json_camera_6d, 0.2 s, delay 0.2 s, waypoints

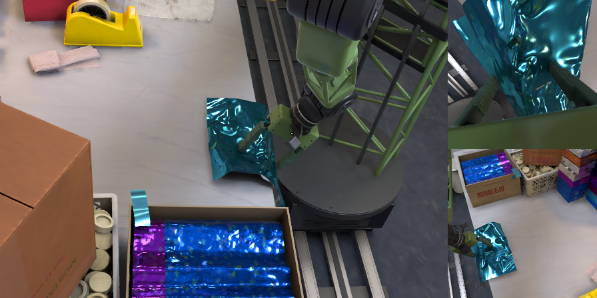R 92 14 1465, -58 57 58, -82 -39 -42, 103. Base. Camera 1821, 13 -66 -74
{"arm": {"position": [0.092, 0.014, 1.465], "rotation": [0.013, 0.717, -0.697, -0.817, -0.394, -0.421], "gripper": 0.103}, "base": [0.000, 0.000, 0.000]}

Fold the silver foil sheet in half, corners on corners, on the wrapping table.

{"arm": {"position": [0.088, 0.015, 1.469], "rotation": [0.040, 0.725, -0.688, -0.792, -0.396, -0.464], "gripper": 0.103}, "base": [0.000, 0.000, 0.000]}
